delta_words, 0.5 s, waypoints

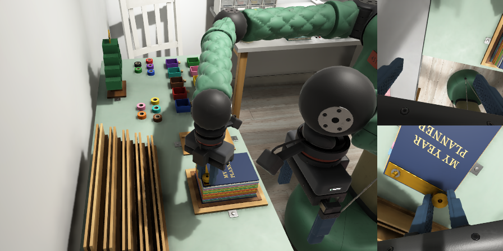R 53 595 542, 0 100 0, 80 0 -60, 22. L 188 428 328, 1 100 0, -16 0 99, 110. Camera 684, 1 62 78, 100 -1 0

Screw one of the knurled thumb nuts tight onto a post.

R right 0 cw 62 close 6 L right 0
